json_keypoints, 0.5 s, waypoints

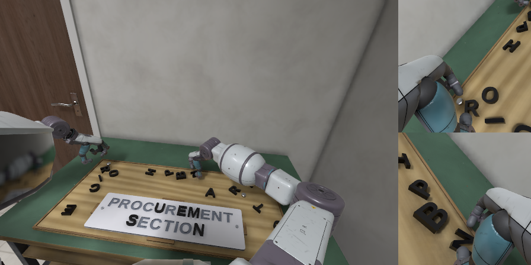R 830 -225 28, 0 0 -100, 92 40 0, 27, tips 24 25 134, 25 91 135, 9 54 93. L 802 286 116, 0 0 -100, -83 56 0, 23, tips 24 -28 134, 25 -88 135, 9 -54 93. Base. Camera 28 -204 689, 89 -4 -46, -2 -100 5
{"right": {"points": [829.4, -225.6, 147.8, 808.3, -234.7, 27.8, 850.9, -216.0, 27.9], "thumb": [24.5, 25.4, 133.6], "index": [24.6, 90.7, 135.3], "middle": [8.6, 54.1, 92.7]}, "left": {"points": [802.4, 286.1, 236.0, 784.5, 298.4, 116.1, 820.1, 274.6, 116.0], "thumb": [24.0, -27.9, 133.7], "index": [25.0, -87.8, 135.0], "middle": [8.5, -54.3, 92.6]}, "base": [0.0, 0.0, 0.000]}

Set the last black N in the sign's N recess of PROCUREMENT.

{"right": {"points": [829.0, -229.1, 138.4, 807.8, -238.2, 18.4, 850.7, -219.5, 18.5], "index": [24.5, 90.8, 135.3], "middle": [8.6, 54.1, 92.8]}, "left": {"points": [802.4, 286.3, 235.8, 784.5, 298.4, 115.8, 820.1, 274.7, 115.8], "thumb": [24.2, -27.2, 133.7], "index": [24.9, -87.8, 134.9], "middle": [8.5, -54.8, 92.3]}, "base": [0.0, -0.1, 0.000]}
